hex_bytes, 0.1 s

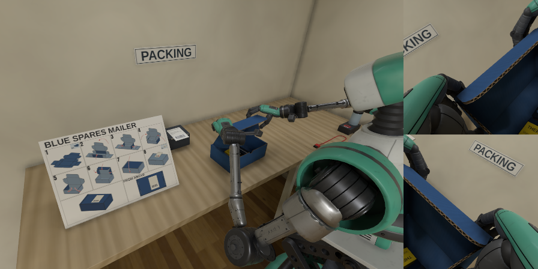R 269 489 923, -52 84 18, -74 -55 39, 52, tips 15 13 125, 21 80 125, 4 81 125, -12 81 122, -28 83 109. L 115 491 811, -3 83 55, 16 55 -82, 37, tips 13 -21 124, 21 -73 125, 4 -72 125, -13 -67 122, -28 -69 109. Base. Camera 1456, 2 52 85, 100 -3 0

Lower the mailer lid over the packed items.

81C79A8247C278E7D178680080080080080080080080080080080080080080080082486382584178D836A18800800800800800800800800800800800800800800800800800800
